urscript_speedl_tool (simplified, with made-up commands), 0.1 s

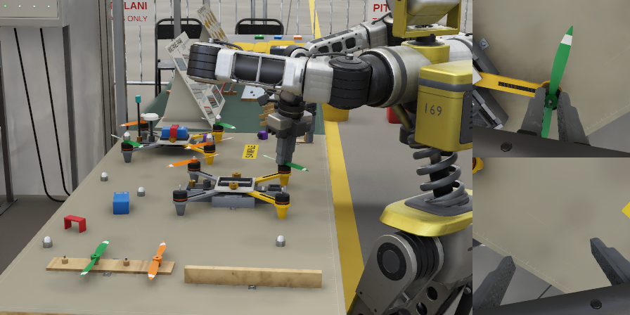R 157 525 2009, -1 100 1, -71 -1 70, 96. L 121 548 1857, -11 99 12, 77 0 64, 17. Base. Camera 619, 0 28 96, 100 0 0

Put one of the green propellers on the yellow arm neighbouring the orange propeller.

right: speedl(in_tool([0.000, 0.000, 0.000, 0.00, 0.00, 0.00]), a=5)
right: rq_move(33)
left: speedl(in_tool([0.005, 0.000, -0.030, 0.00, 0.00, 0.00]), a=5)
left: rq_move(255)
set_base([0.000, 0.000, 0.00])
